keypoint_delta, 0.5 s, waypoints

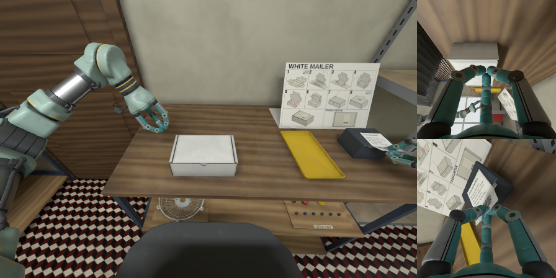R 639 386 365, 2 53 85, -1 85 -53, 0, tips 0 -9 147, 6 3 146, -5 3 146. L -166 330 433, 42 91 0, -45 21 87, 4, tips 0 10 147, 9 -5 147, -9 -5 147. Base. Head 1 42. Camera 472, 0 67 74, 100 0 0

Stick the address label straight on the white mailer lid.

R499441453500496503500503498t500511494i487493492m513493491 L500499499497501504501500496i500499501m500500500 B500500500
